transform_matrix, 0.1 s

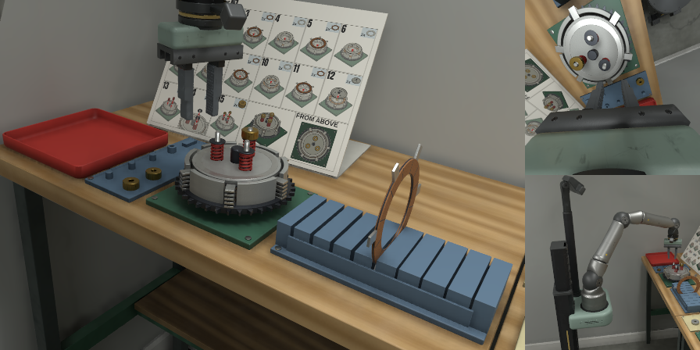R 578 237 132, 0 0 -100, -94 33 0, 32. Camera 23 -223 372, 77 48 -43, 55 -83 7
matrix: -0.328 -0.945 -0.001 0.578 -0.945 0.328 0.003 0.237 -0.003 0.002 -1.000 0.132; gripper: 0.032

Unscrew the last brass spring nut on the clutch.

matrix: -0.715 -0.699 0.000 0.603 -0.699 0.715 0.004 0.206 -0.003 0.002 -1.000 0.135
